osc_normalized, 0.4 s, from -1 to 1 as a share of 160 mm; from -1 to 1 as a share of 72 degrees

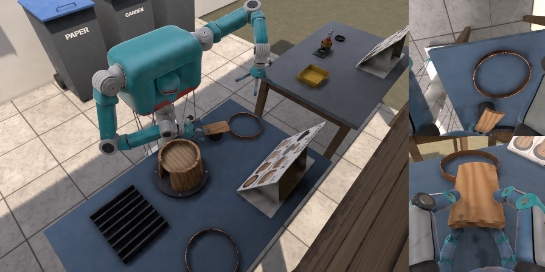R 316 41 67, 42 85 -32, 54 -52 -67, 59, tips 0 -36 123, 36 0 123, 0 36 123, -36 0 123. L 334 404 186, 0 0 -100, 78 62 0, 126, tips 0 105 99, 104 0 100, 0 -104 100, -104 0 100. Base. Camera 972 -570 1067, -48 44 -76, 67 74 1

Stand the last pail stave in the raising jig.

[0.000, 0.000, 0.000, 0.000, 0.000, 0.000, 0.15, 0.000, 0.028, 0.002, -0.027, 0.000, 0.000, 0.000, -0.027, 0.000, 0.028, 0.000, -0.001, 0.000, 0.000, 0.000, 0.000, 0.000, 0.000, -1.00, 0.000, 0.000, 0.000, 0.000, 0.000, 0.000, 0.000, 0.000, 0.000, 0.000, 0.000, 0.000, 0.000, 0.000, 0.000]
